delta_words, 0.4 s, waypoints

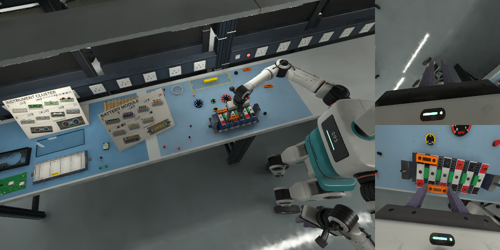R 271 1116 676, 0 100 1, 96 -1 27, 65. L 457 940 44, 0 100 0, -88 0 48, 22. Base. Camera 2004, -3 87 48, 100 3 0

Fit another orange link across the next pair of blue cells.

R left 1 tipaway 0 close 11 L right 0 tipaway 0 B501500500
